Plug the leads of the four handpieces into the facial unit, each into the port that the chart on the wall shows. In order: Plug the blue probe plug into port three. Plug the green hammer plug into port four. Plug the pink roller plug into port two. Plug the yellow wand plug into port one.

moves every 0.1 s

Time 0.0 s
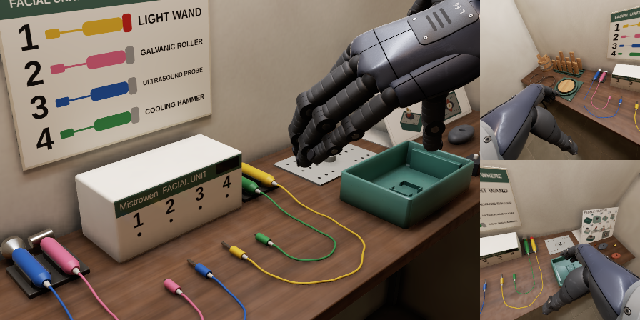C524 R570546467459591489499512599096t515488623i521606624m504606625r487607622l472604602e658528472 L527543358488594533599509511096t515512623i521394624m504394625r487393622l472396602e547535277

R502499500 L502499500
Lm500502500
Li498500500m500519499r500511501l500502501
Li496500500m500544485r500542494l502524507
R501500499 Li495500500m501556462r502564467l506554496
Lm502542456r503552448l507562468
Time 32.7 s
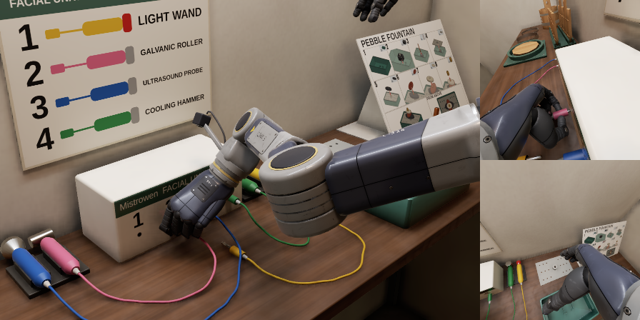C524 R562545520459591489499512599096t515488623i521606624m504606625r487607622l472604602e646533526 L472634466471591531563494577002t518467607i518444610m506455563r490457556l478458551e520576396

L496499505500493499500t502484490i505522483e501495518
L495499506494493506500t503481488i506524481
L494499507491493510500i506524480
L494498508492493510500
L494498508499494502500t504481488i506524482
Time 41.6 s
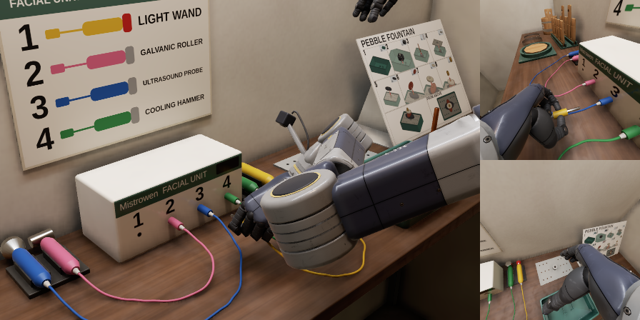C524 R562546520460591489499512599096t515488623i521606624m504606625r487607622l472604602e646533526 L503629458466587536573500569003t518466606i518442608m506455563r490457556l478458551e520579385

hold
hold
hold
L500500499
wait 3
L497492498
L491486495
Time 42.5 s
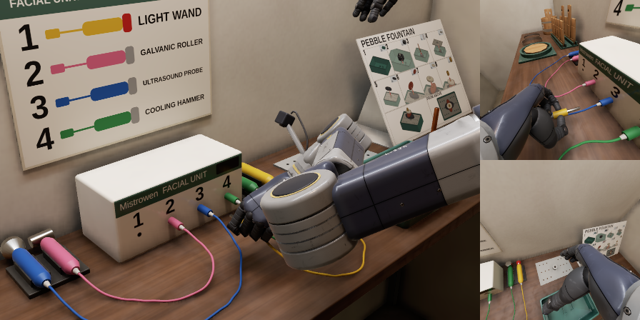C524 R562546520460591489499512599096t515488623i521606624m504606625r487607622l472604602e646533526 L502628457466587535573500569003t518466606i518442608m506455563r490457556l478458551e520579384

L478489489499499499500
L467496484498498498500e497489484
L461499482e497488482
L459499481499499499500e498489483
L459498481498498498500
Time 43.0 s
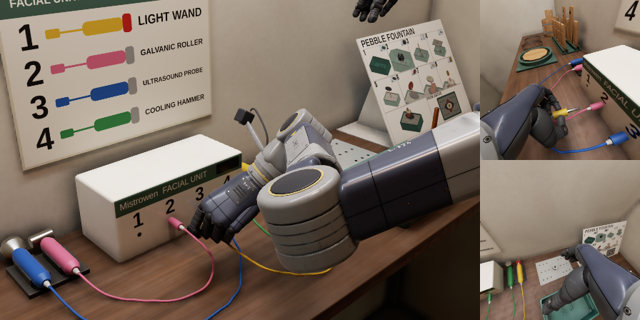C524 R562546520460591489499512599096t515488623i521606624m504606625r487607622l472604602e646533526 L484625449468589533571500570003t518466606i518442608m506455563r490457556l478458551e519573375

L461499482498498498500
L466508489
L471516497499499500500e499501508
L480519504
L489516508500500500500
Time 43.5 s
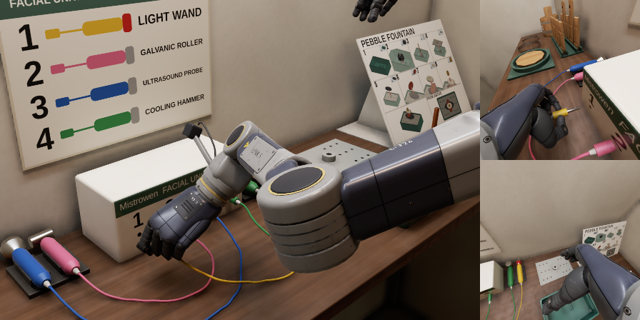C524 R562546520460591489499512599096t515488623i521606624m504606625r487607622l472604602e646533526 L466631445469591529569500572002t518466606i518442608m506455563r490457556l478458551e518573375

L497509506
L501502502
hold
hold
L500499501503500503500
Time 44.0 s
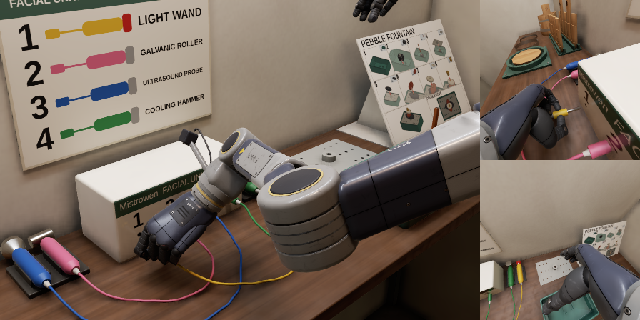C524 R562546520460591489499512599096t515488623i521606624m504606625r487607622l472604602e646533526 L465634447470590530570500572002t518466606i518442608m506455563r490457556l478458551e519574377

L499499503506501506500
L499499503506501506500
L499499502504501504500
L497499504
L495499506
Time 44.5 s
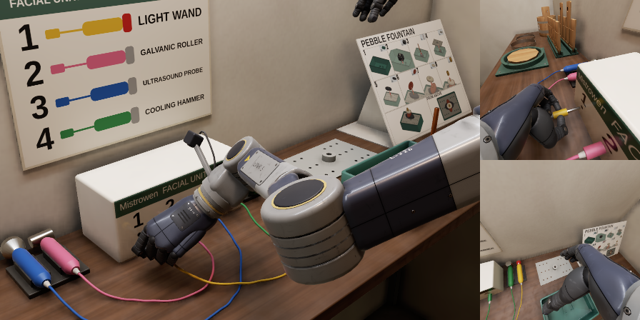C524 R562546520460591489499512599096t515488623i521606624m504606625r487607622l472604602e646533526 L463634449463585537571499571002t518466606i518442608m506455563r490457556l478458551e520576375

hold
L500499501
hold
hold
hold
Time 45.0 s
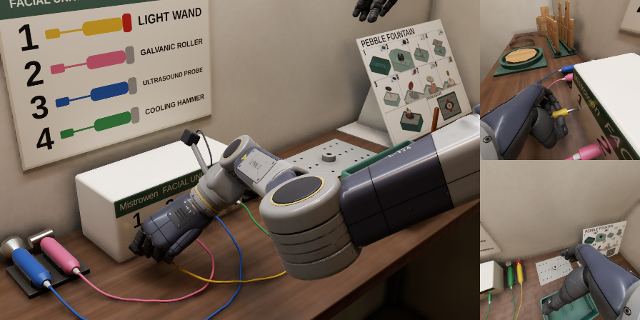C524 R562546520460591489499512599096t515488623i521606624m504606625r487607622l472604602e646533526 L462634450463585537571499571002t518466606i518442608m506455563r490457556l478458551e520576376

L498499503499498502500t502485492i503514491e498497510
L495499507498497503500t503479487i505520486
L495498508499495501500t503478486
L494498508502494498500t504477486i505521485
L493499509506495494500
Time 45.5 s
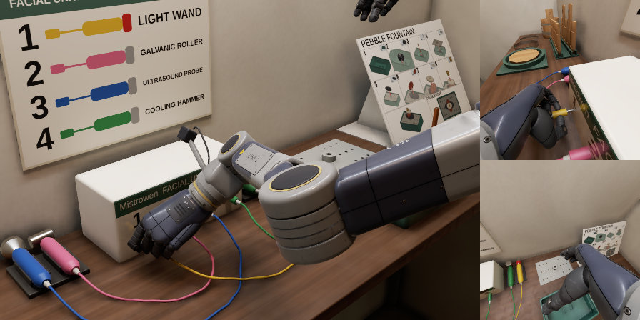C524 R562545520459591489499512599096t515488623i521606624m504606625r487607622l472604602e646533526 L460633453460585534566500575002t517466606i518442608m506455563r490457556l478458551e519576383

L493499507508495492500
L493500508503494497500
L493500509496493505500
L493500509492493509500
L494500509492493509500e502497531
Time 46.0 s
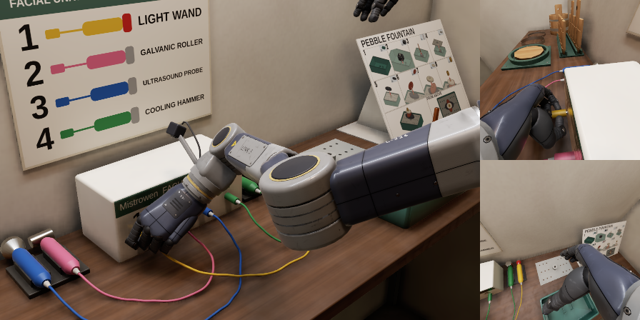C524 R562545520460591489499512599096t515488623i521606624m504606625r487607622l472604602e646533526 L457633455456585529557501582002t514465606i518441608m506455563r490457556l478458551e519576391

L496499507499494502500e500496522
L496499505506497495500
L496500503505505496500
L498500500501513499500
L499500499500516501500
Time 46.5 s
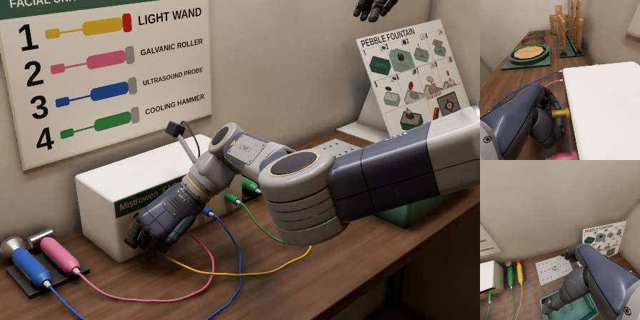C524 R562545520459591489499512599096t515488623i521606624m504606625r487607622l472604602e646533526 L457633456458585532560499580002t514465606i518442608m506455563r490457556l478458551e519575389

L500500498500515500500
L500500499500510500500
hold
hold
hold
L502500499
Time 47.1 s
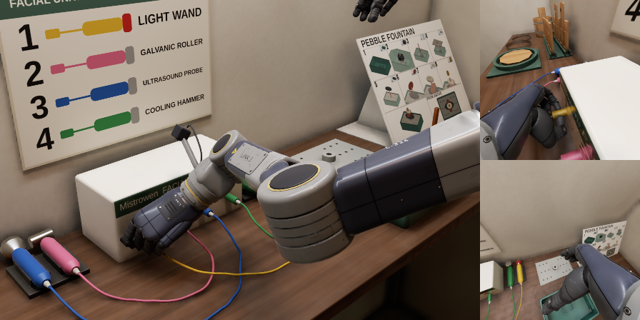C524 R562546520460591489499512599096t515488623i521606624m504606625r487607622l472604602e646533526 L457633455463585537571500571002t516465606i518442608m506455563r490457556l478458551e519576383

L503500498
hold
hold
hold
L501500499t501488494i502512494
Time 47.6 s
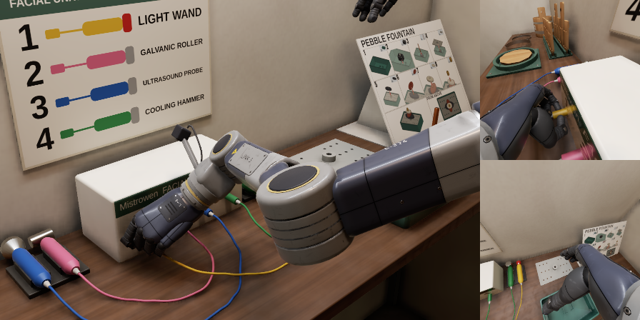C524 R562546520460591489499512599096t515488623i521606624m504606625r487607622l472604602e646533526 L457633455463585537571500571002t517465606i518442608m506455563r490457556l478458551e519576382

L501500500t499500500i500501500
Lt500502500i500499500
L500500500t500503501i500497500
Lt500504500i499496500
Lt500507500i499491500m500501503r500501502l500501501
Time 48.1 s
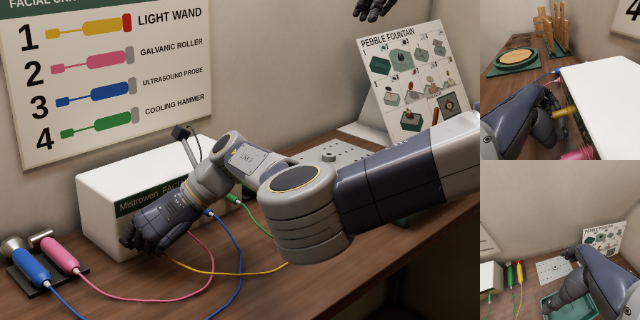C524 R562546520460591489499512599096t515488623i521606624m504606625r487607622l472604602e646533526 L457634455463585538571499571008t517470607i518438608m506455563r490457556l478458551e519576382

Lt500510501i499491500m500501506r500503503l501503503
Lt500506500r500501505l500501504
Lt500502499m500500506r500501503l500501503
Lt500499499m500500505r500500502l501501506
Lm500501505r500499504
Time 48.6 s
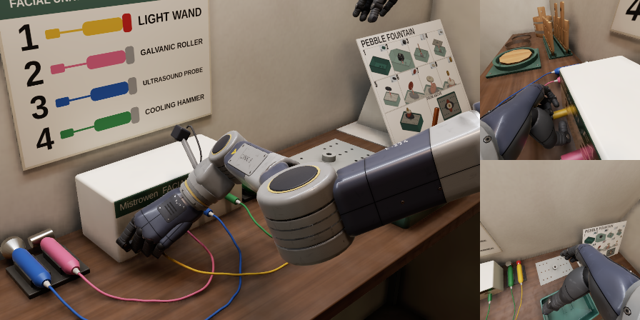C524 R562546520460591489499512599096t515488623i521606624m504606625r487607622l472604602e646533526 L457634455463585538571499571018t517476607i517430608m506456571r490459561l478461557e519576382

L502498500r500499504
Lm500500502
Lm500500502r500500502
Lr500501501
Lm500500502
L502495498t499507500i499492500r500501501e498495500
L505485495t498511503i498489503e497491495
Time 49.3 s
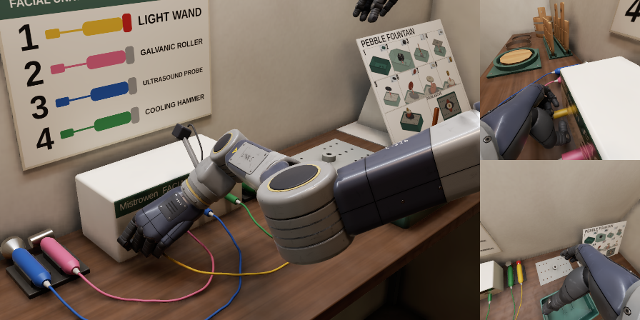C524 R562546520460591489499512599096t515488623i521606624m504606625r487607622l472604602e646533526 L457632455463585538571499571019t517477607i517429608m506457575r490459565l479461559e519575382

L507477492e497490490
L508474490500501500500t499505502m500500499e498490487
L509473484500503500500i500499500e499489479
L509472478500506500500e502488469
L510471472500509500500e506488460
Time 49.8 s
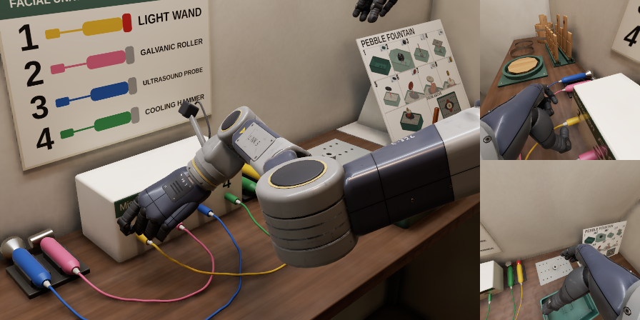C524 R562546520460591489499512599096t515488623i521606624m504606625r487607622l472604602e646533526 L461619447465585539574500567033t515487609i515420610m506457574r490460566l479461559e518569370

L511469467500511500500e510484454
L511467465500512500500e514482453
L511467465500511500500e518482454
L510471468500510500500
L508475473500509500500
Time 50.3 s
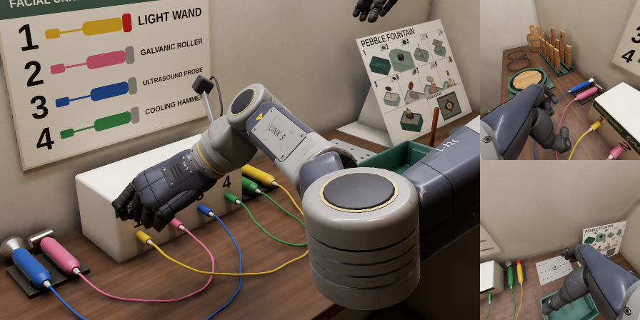C524 R562546520460591489499512599096t515488623i521606624m504606625r487607622l472604602e646533526 L467602429473585546586500551033t515487609i515420610m506457574r490460566l479461559e527560344

L506482482500507500500
L504492493
hold
hold
hold
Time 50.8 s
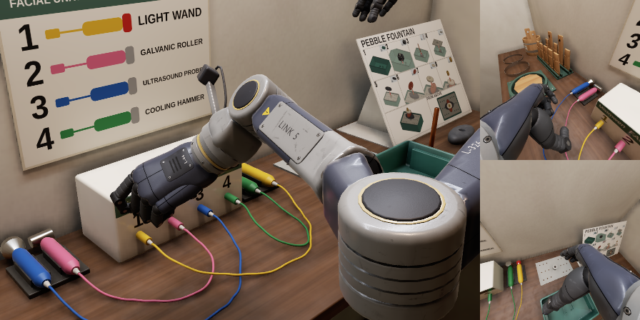C524 R562546520460591489499512599096t515488623i521606624m504606625r487607622l472604602e646533526 L468598425476585547589500545033t515487609i515420610m506457574r490460566l479461559e531558338

L501499499
hold
hold
hold
hold
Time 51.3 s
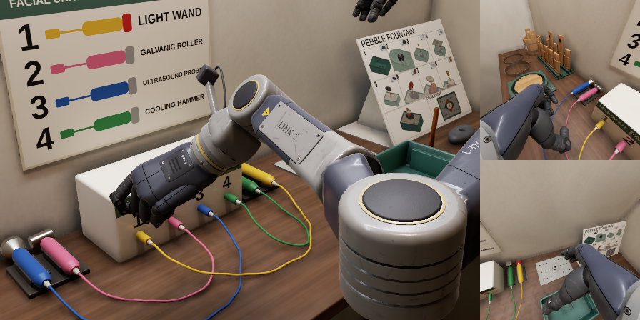C524 R562546520460591489499512599096t515488623i521606624m504606625r487607622l472604602e646533526 L468598425476585547589500545033t515487609i515420610m506457574r490460566l479461559e531558338

hold
hold
hold
hold
hold
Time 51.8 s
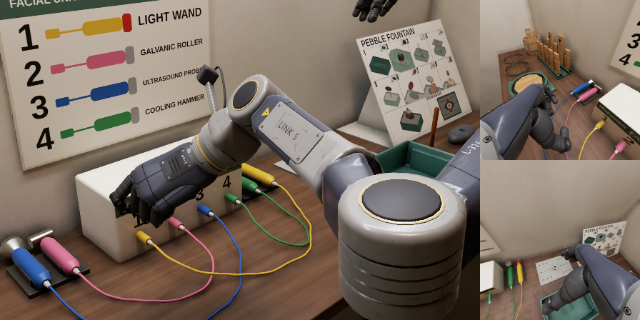C524 R562546520460591489499512599096t515488623i521606624m504606625r487607622l472604602e646533526 L468598425476585547589500545033t515487609i515420610m506457574r490460566l479461559e531558338

done
